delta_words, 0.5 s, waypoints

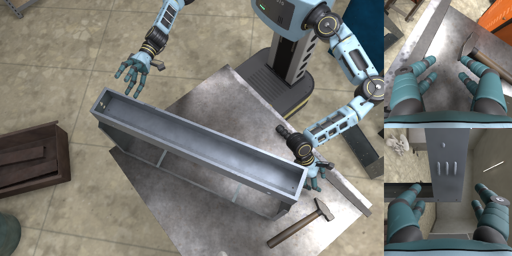R -323 914 550, -44 0 -90, 0 -100 0, 98, tips 19 -57 131, 19 57 131, -19 57 131, -19 -57 131. L 353 1206 258, 41 82 -40, -45 -21 -87, 44, tips 19 30 131, 19 -30 131, -19 -30 131, -19 30 131. Camera 1276, -9 92 38, 99 10 0

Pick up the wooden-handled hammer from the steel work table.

R right 0 open 1t500500500i500500499m500500499r500500499 L left 5 up 9 near 56 tipaway 1 ccw 20 tipleft 31 close 2t500499500i500501500m500501500r500499500
